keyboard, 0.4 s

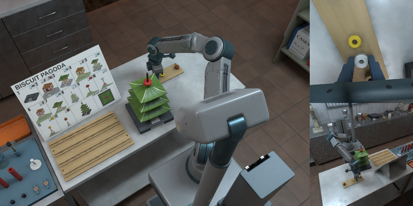R -6 1180 1003, 0 100 0, 29 0 -96, 29. Base. Camera 1195, -1 82 58, 100 1 0

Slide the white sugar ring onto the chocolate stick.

> r43 x1
